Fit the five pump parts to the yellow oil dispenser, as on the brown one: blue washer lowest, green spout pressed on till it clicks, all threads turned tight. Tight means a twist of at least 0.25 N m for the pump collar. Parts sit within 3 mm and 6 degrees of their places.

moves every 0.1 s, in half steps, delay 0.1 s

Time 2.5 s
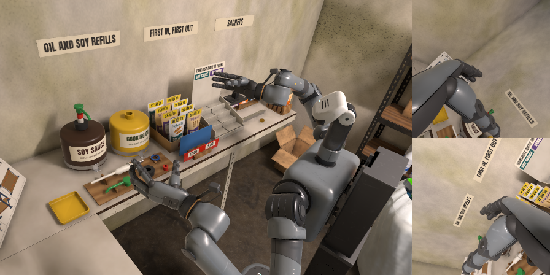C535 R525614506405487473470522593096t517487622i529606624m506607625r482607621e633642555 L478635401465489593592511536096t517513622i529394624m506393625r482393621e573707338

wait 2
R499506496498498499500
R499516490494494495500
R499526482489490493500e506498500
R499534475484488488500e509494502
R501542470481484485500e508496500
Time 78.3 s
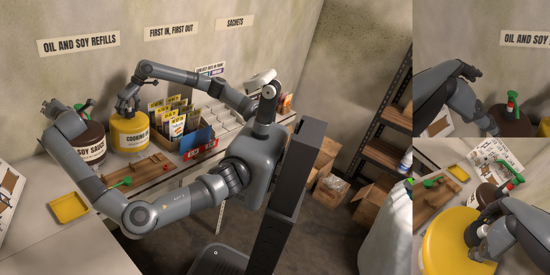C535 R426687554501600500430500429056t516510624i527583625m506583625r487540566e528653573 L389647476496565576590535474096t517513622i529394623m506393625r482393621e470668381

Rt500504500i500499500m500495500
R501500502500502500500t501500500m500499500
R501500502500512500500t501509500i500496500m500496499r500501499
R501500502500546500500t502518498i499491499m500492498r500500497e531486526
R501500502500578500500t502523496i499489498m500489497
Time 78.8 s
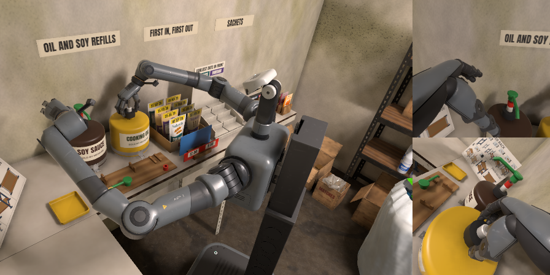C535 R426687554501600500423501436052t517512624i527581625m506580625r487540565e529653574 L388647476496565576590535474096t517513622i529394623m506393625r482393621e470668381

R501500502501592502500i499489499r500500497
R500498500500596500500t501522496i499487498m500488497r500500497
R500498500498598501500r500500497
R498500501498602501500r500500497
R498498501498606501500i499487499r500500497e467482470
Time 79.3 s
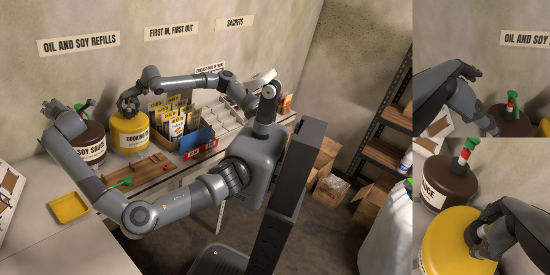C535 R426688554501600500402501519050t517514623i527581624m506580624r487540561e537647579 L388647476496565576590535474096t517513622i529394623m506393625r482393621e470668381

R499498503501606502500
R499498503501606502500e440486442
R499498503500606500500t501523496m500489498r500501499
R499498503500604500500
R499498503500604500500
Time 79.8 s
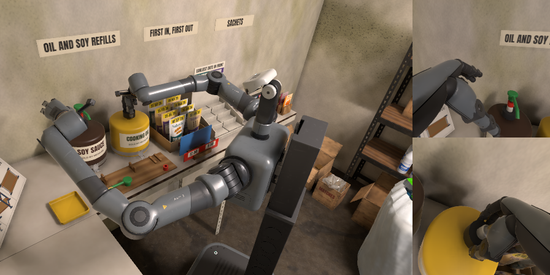C535 R426688554500600499462501593050t516513623i526579625m506579624r487541558e523644566 L388647476496565576590535475096t517513622i529394623m506393625r482393621e470668381

R501498502500574500500t503524496i499490499r500501499e452504424
R501498502500532500500
hold
hold
Rt503522497m500491498r500501500
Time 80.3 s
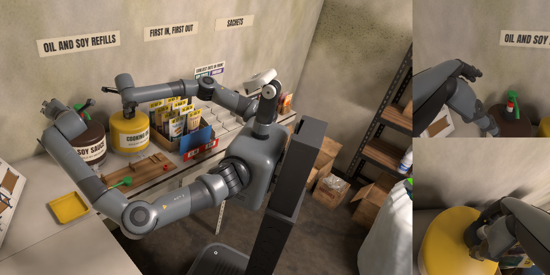C535 R426688554500600500505500600050t516512623i526579625m506579625r487542557e513645551 L389647476496565576590535474096t517513622i529394623m506393625r482393621e470668381

R501498502500498500500t501510499i500496499m500496499
R501498502500496500500t499500500i500501500m500501500r500499500
R501498502498488501500t500499500i500501500r500499500
R501498502498454501500t500499500i500502500m500502500
R500500500500416500500t500499500i500502500m500502500
R503500501500398500500t500497500i500504500m500504500e568492588
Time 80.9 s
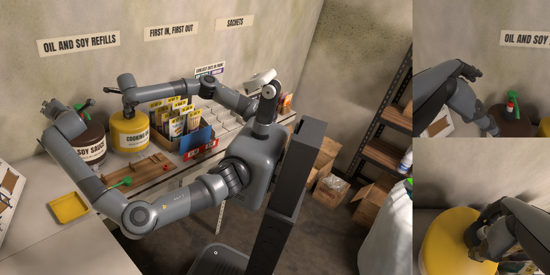C535 R425687554500600500489500599054t516510624i527581625m506581625r487542557e516644556 L388647476497565576590535474096t517513622i529394623m506393625r482393621e470668381

R504500500500394500500t500496500i500505500m500505500r500499504
R503502498500392500500r500499505
R501502497500394500500t501499500r500500507e558512554
R499500498500394500500t501501500m500501500r500500506
R502500499500394500500
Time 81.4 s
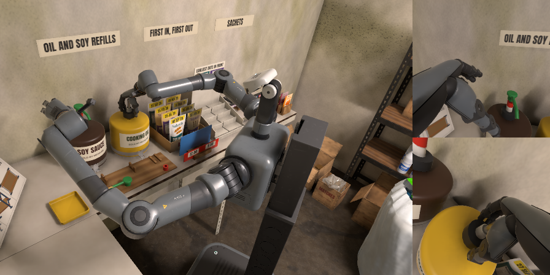C535 R426687554501600501412500547064t516506624i527586625m506586625r487541562e533645576 L389647476497565576590535474096t517513622i529394623m506393625r482393621e470668381

R502500499498398501500t500501500
R500500500497402499500r500500501
R497500499497404499500
R499500498500404500500
R501500497499428503500
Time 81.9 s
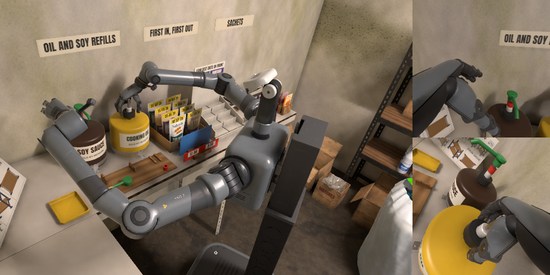C535 R426687554501600500411501455063t517507624i527586625m506586625r487541566e534651577 L389647476496565576590535474096t517513622i529394623m506393625r482393621e470668381

R501500497498466501500
hold
hold
hold
hold
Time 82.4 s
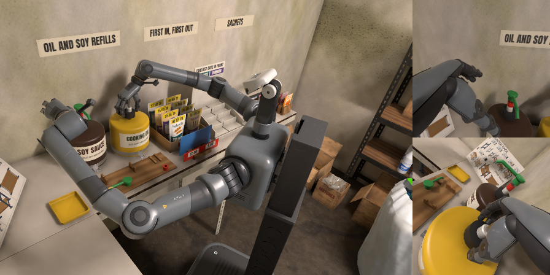C535 R426687554500600499430500429063t517507624i527586625m506586625r487541566e528653573 L389647476496565576590535474096t517513622i529394623m506393625r482393621e470668381

Rt500504500i500497500m500497500
R500500500500502500500t500505500i500495500m500495500e503492501
Rt500505500m500495500
R501498502503504501500t500505500i500495500m500495500
Rt500504500i500495500m500495500
R501498502500508500500t500503500i500498500m500498500
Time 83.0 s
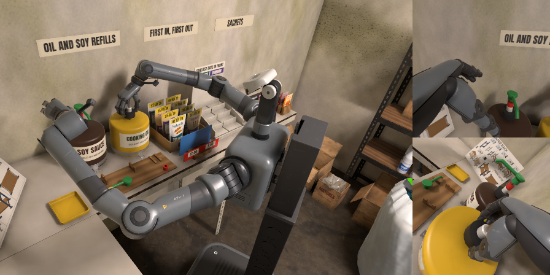C535 R426688554500600500429500430053t517511624i527582625m506582625r487541566e529652573 L389647476496565576590535474096t517513622i529394623m506393625r482393621e470668381

R501498502500542500500t501512499i500495500m500495499r500500498
R499500503500578500500t502520497i499491499m500491497r500500497
R501498502498592501500t502523496i499490498m500490497
R501498502498594501500t501523496i499487498m500488497r500500497
R498498501498598501500r500500497
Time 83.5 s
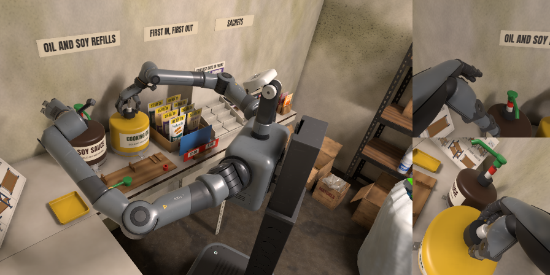C535 R426688554501600501404501472050t517514623i527581625m506581624r487541564e536648578 L389647476496565576590535474096t517513622i529394623m506393625r482393621e470668381

R498498501498602501500e487472485
R498498501500606500500r500500497
R499498503500606500500
R499498503501606502500
R499498503501606502500r500501498e436492431
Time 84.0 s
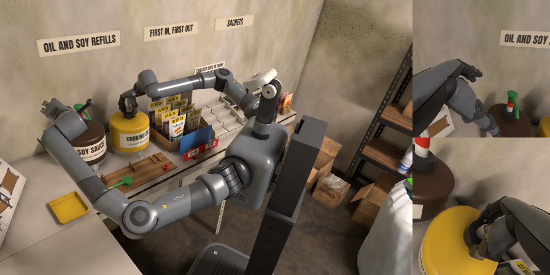C535 R426688554501600499422501562050t517514623i527580624m506580624r487541559e531643573 L389647476496565576590535474096t517513622i529394623m506393625r482393621e470668381

R499498503500606500500
R499498503500604500500
R501498502500578500500t502524496i499489499r500501499
R501496502500536500500
hold
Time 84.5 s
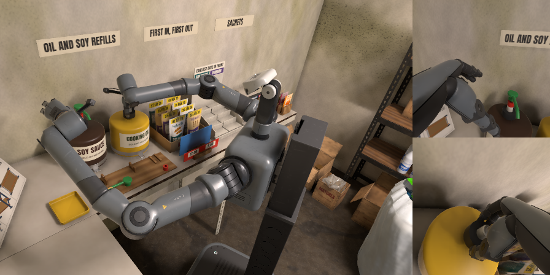C535 R426688554500600500501500600050t516513623i526579625m506579624r487542557e514644552 L388647476496565576590535475096t517513622i529394623m506393625r482393621e470668381

hold
Rt503523497m500490498
Rt501511499i500495499m500495499
R501498502500498500500t499500500i500501500m500499500
R501498502500496500500t500499500m500501500
R501498502500490500500t500499500i500502500m500502500
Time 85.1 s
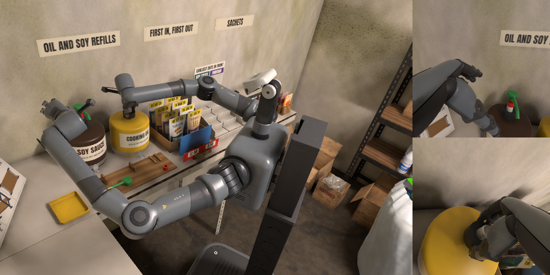C535 R426688554500600500505500600051t516511624i527579625m506579625r486543557e513644551 L388647476496565576590535474096t517513622i529394623m506393625r482393621e470668381

R500498500500454500500t500499500i500502500m500503500e531484547
R500500500500416500500t500498500i500504500m500504500
R504500500500398500500t500496500i501505500m500505500r500499504
R504502500498392501500t501497500r500499505e572498583
R503502498497392499500t501499500r500499505
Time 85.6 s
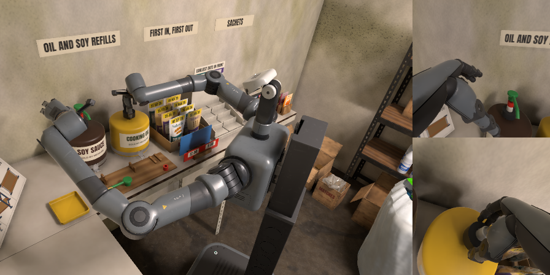C535 R425687554500600501454500589060t516507624i527584625m506584625r487542558e523642565 L389647476497565576590535474096t517513622i529394623m506393625r482393621e470668381

R502500496499394498500r500499505
R501502497500392500500t500501500r500499505
R502502499498394501500e532514528
R501500502498398501500
R500498500498402501500
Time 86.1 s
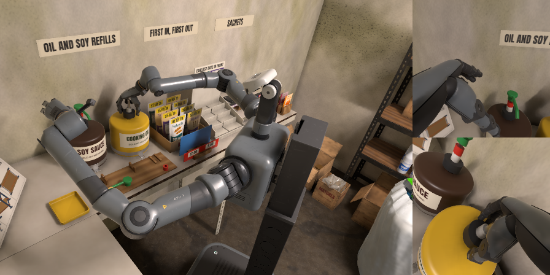C535 R426688554501600500400501509063t517507624i527586625m506586625r487540566e537645578 L389647476496565576590535474096t517513622i529394623m506393625r482393621e470668381

R499500498498402501500
R499502498500404500500
R501502497500428500500
R501500497498466501500
hold
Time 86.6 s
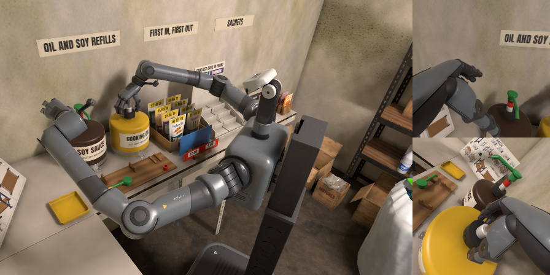C535 R426688554501600500427501431062t517507624i527586625m506586625r487540566e529651573 L388647476496565576590535474096t517513622i529394623m506393625r482393621e470668381

hold
hold
hold
Rt500503500i500497500m500497500
R500500500503502501500t500505500i500495500m500495500
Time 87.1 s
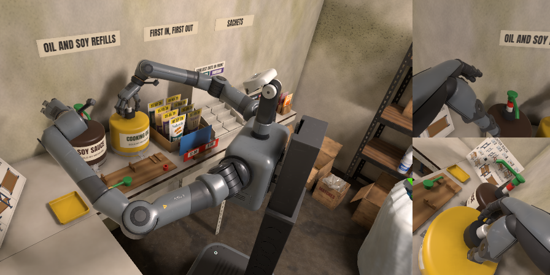C535 R426687554500600500430500429062t517507624i527586625m506586625r487540566e528652573 L389647476496565576590535474096t517513622i529394623m506393625r482393621e470668381

Rm500495500
R501498502500504500500t500504500i500495500m500495500
Rt500504500i500495500m500499500
R501500502500508500500t500499500i500501500
R501500502500542500500t501507500i500497500m500496499r500500499e529484523
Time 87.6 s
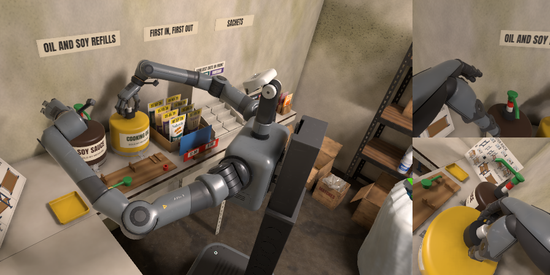C535 R426687554500600500428501430053t517512624i527581625m506581625r487540566e529652573 L388647476496565576590535474096t517513622i529394623m506393625r482393621e470668381

R501498502500576500500t501516498i499492499m500492498r500500497
R503498501498592501500t502523497i499488499m500489498
R500498500498596501500r500500497
R499498498500598500500t502522496i499486498m500488497r500500497
R499498498501602502500i499486498
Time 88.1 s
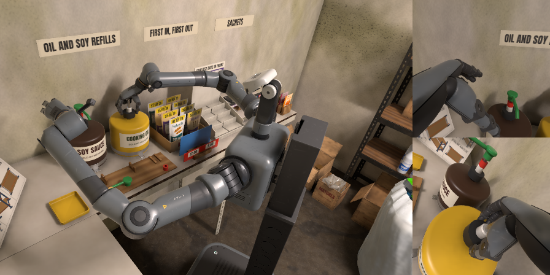C535 R426688554501600500401501489050t517514624i527581625m506580624r487540563e537646579 L389647476496565576590535474096t517513622i529394623m506393625r482393621e470668381

R500498500499606503500r500500497e470476471
R498498501498606501500m500489498
R498498501500606500500r500501497
R498498501500606500500e436494431
R498498501500606500500
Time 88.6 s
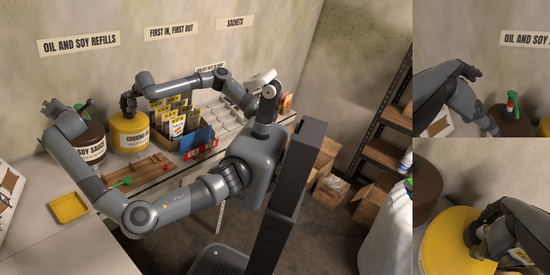C535 R426688554501600499435501576050t516513624i527580625m506579624r487541559e528641569 L389647476496565576590535474096t517513622i529394623m506393625r482393621e470668381

R499498503500606500500t503524496i499488499r500501498
R498496501500578500500
R500496500500536500500
hold
R501498502500500500500
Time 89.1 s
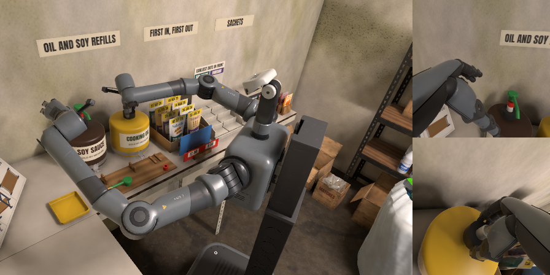C535 R426688554500600500505500600050t514512623i526579625m506579625r486542556e514643551 L388647476496565576590535474096t517513622i529394623m506393625r482393621e470668381

Rt505523497i499489499m500491498r500501500
Rt502511499i500495499m500496499
R499498503498498501500t499500500i500500499m500501500r500499500
Rt499499500i500501500r500499500
R498498501500498500500t500499500i500502500m500502500
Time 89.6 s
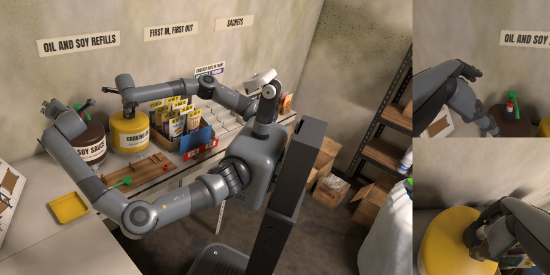C535 R426688554500600500504500600052t515511624i527580625m506579625r486543556e514643551 L388647476496565576590535474096t517513622i529394623m506393625r482393621e470668381

R500498500500470500500t500499500i500503501m500502500e518486529
R500500500500428500500t500498500i500504500m500504500
R503500501499402498500t501496500i500505500m500506500r500499504
R504500500499396498500t502497500m500505500r500499505e570494582
R503500498498394501500t502499500r500499505
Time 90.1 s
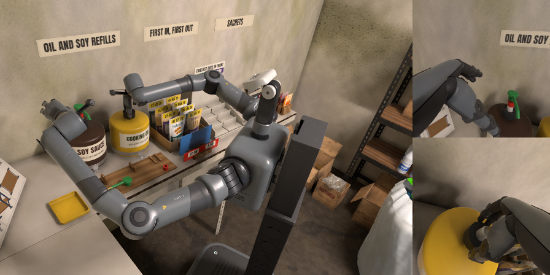C535 R425687554500600500460500592060t515507624i527584625m506584625r487542557e522641563 L388647476496565576590535474096t517513622i529394623m506393625r482393621e470668381

R501500497498394501500r500499506
R502502499500394500500r500499505e553516548
R502502499500394500500t500501500r500500504
R500500500498396501500
R500498500498400501500
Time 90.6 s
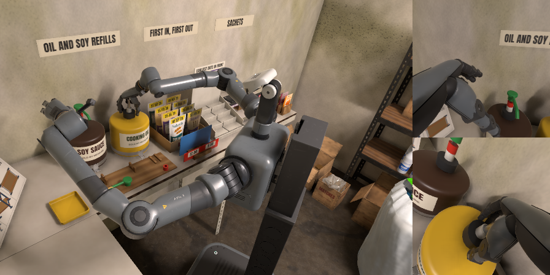C535 R426688554501600501401501516063t517506624i527586625m506587625r487540566e537643578 L389647476496565576590535474096t517513622i529394623m506393625r482393621e470668381

R500500500500404500500
R500500500499404498500
R499500498497416499500
R501502497498450501500e472506475
hold
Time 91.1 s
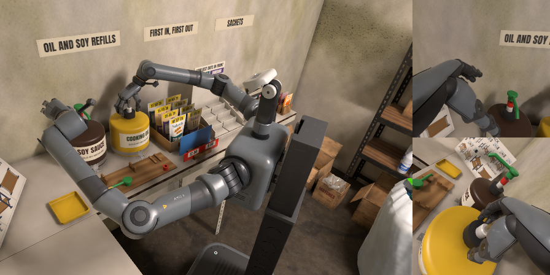C535 R426687554501600500425500434063t517507624i527586625m506587625r487540566e530651574 L389647476496565576590535474096t517513622i529394623m506393625r482393621e470668381

hold
hold
hold
Rt500501500m500499500
R498500501500502500500t500505500i500496500m500495500
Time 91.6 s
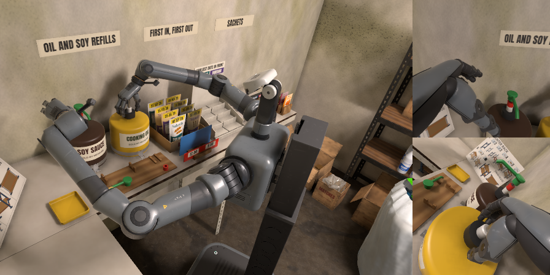C535 R426687554500600500430500429063t517507624i527586625m506587625r487540566e529650573 L389647476496565576590535474096t517513622i529394623m506393625r482393621e470668381

hold
R500498500500502500500t500505500i500496500m500495500
R502500499500504500500t500504500i500496500m500495500
R500500500500510500500t500504500i500496500m500499500
R500500500500542500500t501500500i500500499m500499500
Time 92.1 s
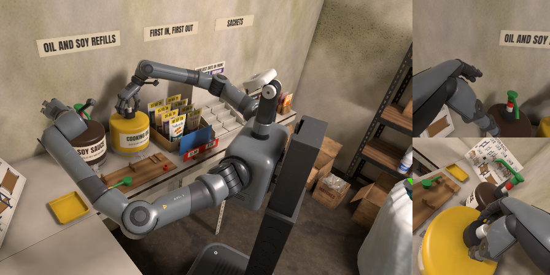C535 R426687554500600500428500430053t516512624i527582625m506581625r487540566e529650573 L388647476496565576590535474096t517513622i529394623m506393625r482393621e470668381

R501500502500576500500t501512499i500495500m500494499r500500499
R503498501500592500500t503524496i499490499m500488497r500500497
R502498499500594500500t503532493i499485498m500484496
R499498498499570503500i499484498r500500497
R498496501499534503500t506531492i499482497m500482495r500500497
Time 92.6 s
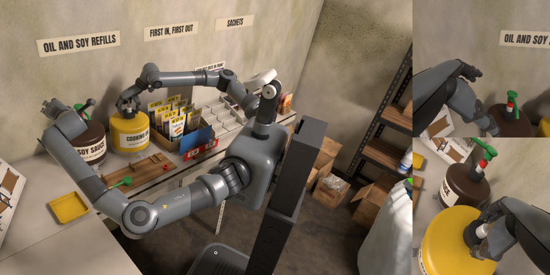C535 R426688554501600500401501488049t515515623i527581625m506581625r487540564e537644578 L389647476496565576590535474096t517513622i529394623m506393625r482393621e470668381

Ri499484498
Rt510532493r500500497
R499496503t511532493
R499498503500518500500r500501497e497486495
R499498503500544500500
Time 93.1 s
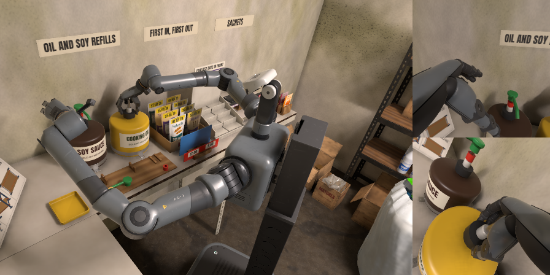C535 R426688553500600500400500502049t512514623i527580625m506580625r487541560e538644578 L389647476496565576590535474096t517513622i529394623m506393625r482393621e470668381

R499496503500544500500
R499496503500524500500t512533492r500501498
hold
hold
Rt514532493m500484496r500501500
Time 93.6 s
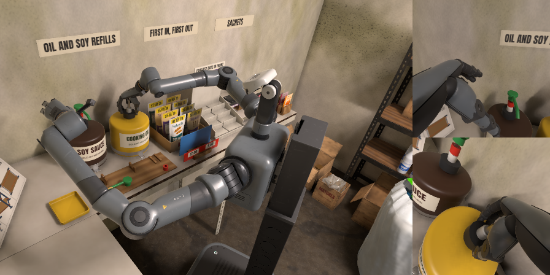C535 R426688553501600500403501523049t510514623i526579625m506580625r487542557e536641577 L388647476496565576590535475096t517513622i529394623m506393625r482393621e470668381

Rt508516498i499493499m500492498
Rt500499500i500501500m500500501r500499500
Rm500501500r500499500
Rt500499500i500501500m500502500
Rt500499500i500502500m500503500
R502500499500502500500t500498500i500503500m500504500
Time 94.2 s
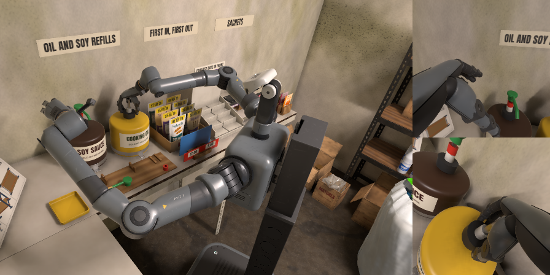C535 R426687554500600500403500525053t510511623i527581625m506581625r487542556e536641577 L389647476496565576590535474096t517513622i529394623m506393625r482393621e470668381

Rt503491500i501508500m500508500r500499504
Rt505493500r500499505
Rt505496501i500503500m500503500r500500507
Rr500499506
Rt502501500
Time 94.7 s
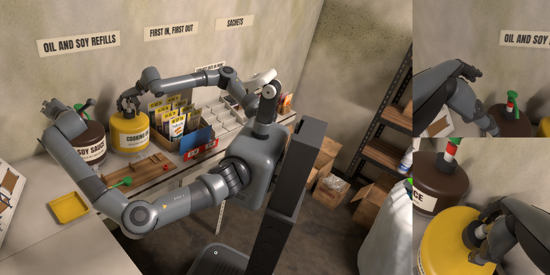C535 R426687554500600500404500526068t514504623i527589625m506589625r487541562e536641577 L389647476496565576590535474096t517513622i529394623m506393625r482393621e470668381

Rr500499503
hold
hold
R500480500
R500450500
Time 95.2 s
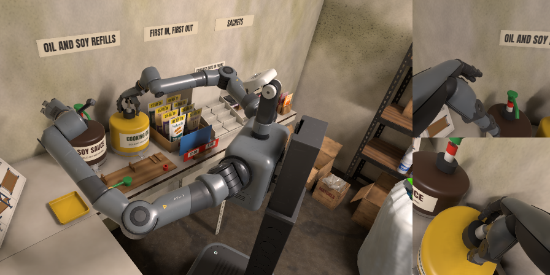C535 R426687554501600500403501526067t516505623i527588625m506588625r487540567e536641577 L389647476496565576590535474096t517513622i529394623m506393625r482393621e470668381

R502430499
R502426499
R511432491
R525438479503502498500e510468494
R546454460507506496500e520464498
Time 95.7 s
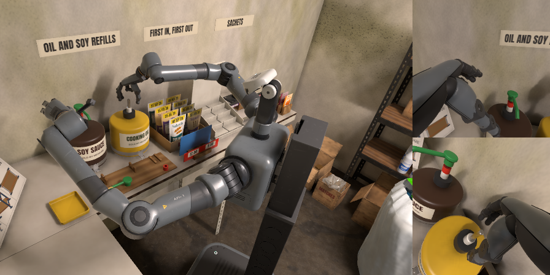C535 R427669553500600500404500526067t516505623i527588625m506588625r487540567e537636575 L388647476496565576590535474096t517513622i529394623m506393625r482393621e470668381

R569478440509508495500e528470505
R582496430509510495500e531474506
R585502427510510494500e524476502
R583510428510510494500e517476497
R581518429510510494500
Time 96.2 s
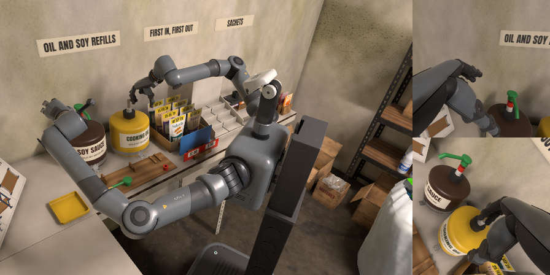C535 R447665536504600509406501534067t516505623i527588625m506588625r487540567e543627576 L389647476496565576590535474096t517513622i529394623m506393625r482393621e470668381

R579536432512510493500
R572552436512510493500
R561574445511512491500
R550588454513512490500e461504476
R538598462514512492500e454508471
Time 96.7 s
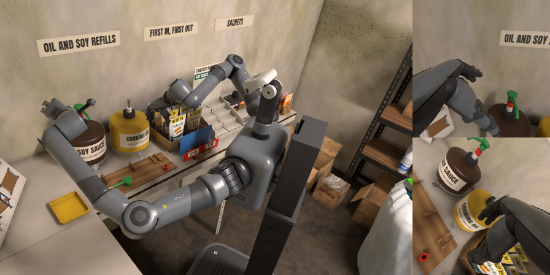C535 R467678520511598519410501544067t516505623i527588625m506588625r487540567e542625573 L389647476496565576590535474096t517513622i529394623m506393625r482393621e470668381

R529602470512512493500
R522606478510510494500
R516610484510510494500
R512602489509508495500
R510590490509508495500e458536471
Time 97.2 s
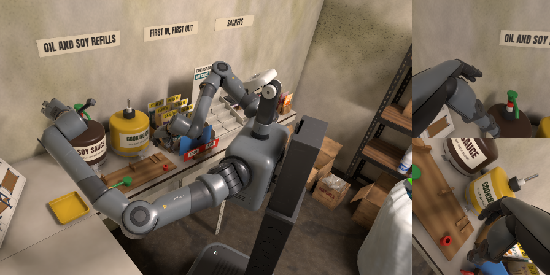C535 R474707514519594529415501553067t516505623i527588625m506588625r487540567e528632565 L389647476496565576590535474096t517513622i529394623m506393625r482393621e470668381

R508568491507506496500e467528475
R506544494e481516483
R505522497e493512495
R502506499501500502500e496506498
R500500500e499500498
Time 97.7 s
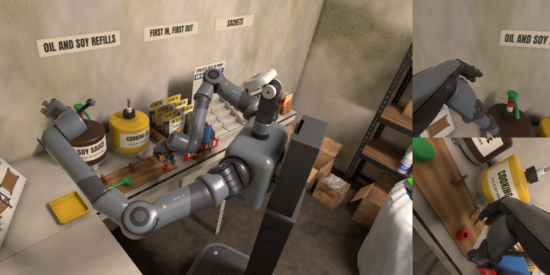C535 R476720512522592532417500556067t516505623i527588625m506588625r487540567e520639560 L389647476496565576590535474096t517513622i529394623m506393625r482393621e470668381

hold
hold
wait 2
R502498499
hold
hold
